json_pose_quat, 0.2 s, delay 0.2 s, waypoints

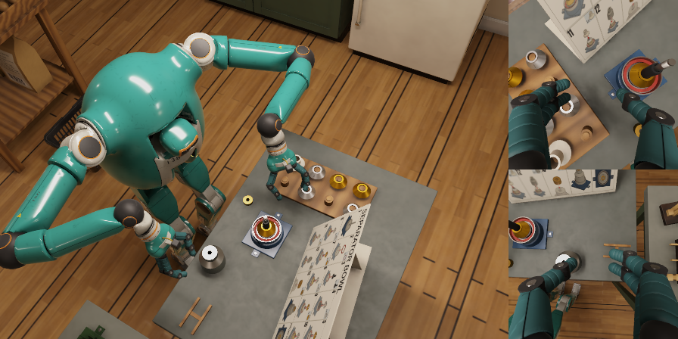R 432 -269 200, 47 13 -87, 26 -97 0, 46, tips 0 -32 145, 12 31 146, -12 31 147. L 496 119 129, 48 -18 -86, -47 -88 -8, 68, tips 0 43 146, 12 -41 147, -12 -42 147. Base. Camera 950 -455 1397, -40 37 -84, 76 65 -7
{"right": {"position": [0.432, -0.269, 0.200], "rotation": [0.035, -0.960, -0.125, -0.249], "gripper": 0.046, "thumb": [0.000, -0.032, 0.145], "index": [0.012, 0.031, 0.146], "middle": [-0.012, 0.031, 0.147]}, "left": {"position": [0.496, 0.119, 0.129], "rotation": [0.026, 0.933, -0.246, 0.262], "gripper": 0.068, "thumb": [0.000, 0.043, 0.146], "index": [0.012, -0.041, 0.147], "middle": [-0.012, -0.042, 0.147]}, "base": [0.000, 0.000, 0.000]}

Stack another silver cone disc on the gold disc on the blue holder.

{"right": {"rotation": [0.034, -0.960, -0.125, -0.249], "gripper": 0.045, "thumb": [0.000, -0.031, 0.146]}, "left": {"position": [0.500, 0.167, 0.109], "rotation": [0.027, 0.929, -0.248, 0.273], "index": [0.012, -0.042, 0.147]}}
